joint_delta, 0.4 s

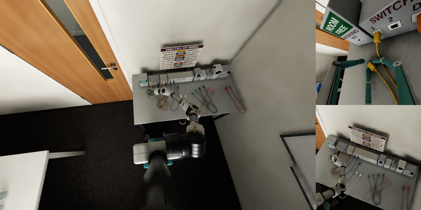R joints 41 24 -65 55 -80 27 -63, 678 26 19, 43 63 -64, -36 -53 -77, 27, tips 0 -20 199, 17 9 199, -17 10 199. Torso joints 484. Base. Camera 33 -14 1203, 36 -4 -93, -13 -99 0

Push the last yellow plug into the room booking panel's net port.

R498497503494504501492489t500507500i494497500m506497500 B500500500
